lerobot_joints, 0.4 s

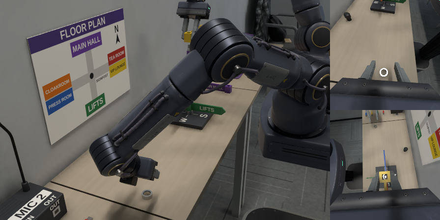R joints -25 25 -14 90 18 65 95, 473 -50 1080, 0 50 -87, 100 0 0, 25. L joints 60 48 17 75 7 74 44, 403 434 832, 5 -71 -70, -100 -8 0, 52. Torso joints 517. Base. Camera 17 1063 1381, 41 -80 -44, -90 -44 -4
{"right_j1.pos": -25.1, "right_j2.pos": 24.8, "right_j3.pos": -14.4, "right_j4.pos": 89.9, "right_j5.pos": 17.5, "right_j6.pos": 64.6, "right_j7.pos": 94.6, "right_grip.pos": 23, "left_j1.pos": 59.7, "left_j2.pos": 48.5, "left_j3.pos": 16.6, "left_j4.pos": 75.1, "left_j5.pos": 7.2, "left_j6.pos": 74.1, "left_j7.pos": 44.3, "left_grip.pos": 47, "t1.pos": 517.3, "forward.pos": 0.0, "left.pos": 0.0, "turn_left.pos": 0.0}

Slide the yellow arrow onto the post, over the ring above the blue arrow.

{"right_j1.pos": -25.1, "right_j2.pos": 24.9, "right_j3.pos": -14.4, "right_j4.pos": 89.9, "right_j5.pos": 17.4, "right_j6.pos": 64.8, "right_j7.pos": 94.6, "right_grip.pos": 0, "left_j1.pos": 60.0, "left_j2.pos": 49.2, "left_j3.pos": 16.4, "left_j4.pos": 74.2, "left_j5.pos": 7.1, "left_j6.pos": 74.4, "left_j7.pos": 43.9, "left_grip.pos": 47, "t1.pos": 517.3, "forward.pos": 0.0, "left.pos": -0.1, "turn_left.pos": 0.0}
